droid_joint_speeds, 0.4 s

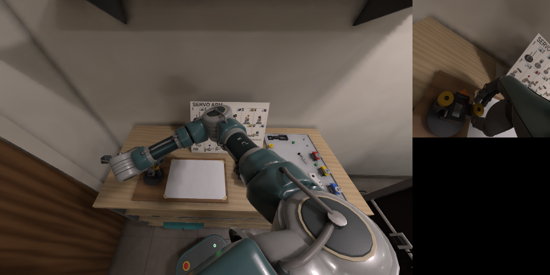R joints 74 15 -100 99 43 -103 129, 504 20 127, 0 0 -100, 74 -67 0, 22, tips 16 28 125, 25 64 126, 6 65 126, -10 42 56, -22 42 51. Torso joints 785. Base. Head -29 50. Camera 122 -39 702, 56 -31 -77, -49 -87 0

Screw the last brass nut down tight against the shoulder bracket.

[0.23, 0.50, -0.31, 0.46, -0.38, 1.19, -1.31, 0.67, -0.003, -0.008, 0.000, -0.002, 0.017, -0.002, 0.000, 0.008, 0.000, 0.000, -0.002, 0.015, 0.002, -0.005, 0.013, 0.000, 0.000, 0.000, 0.000, 0.00, 0.00]
